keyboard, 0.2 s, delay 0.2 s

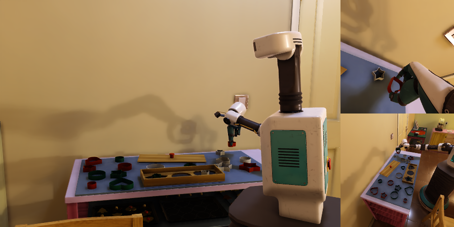R 341 442 1768, 0 100 1, 6 -1 100, 26, tips 15 18 125, 15 74 125, 7 44 67, -10 41 60, -21 40 55. Base. Camera 532, 0 16 99, 100 0 0

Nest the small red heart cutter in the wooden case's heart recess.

> a33 r1 s18 q13 x15
